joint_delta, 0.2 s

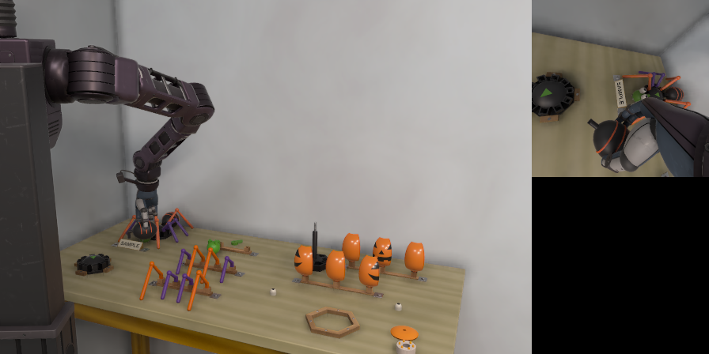R joints 74 39 -119 85 72 -42 39, 457 -173 97, -43 -12 -89, 84 30 -45, 44, tips 12 8 105, 20 65 105, 5 66 105, -9 36 47, -18 35 43. Torso joints 839. Base. Camera -1007 -462 611, 97 -4 -24, -4 -100 0

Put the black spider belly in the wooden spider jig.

R499461503484530500399485t502526495i499487498m499487497r500500500l500500500
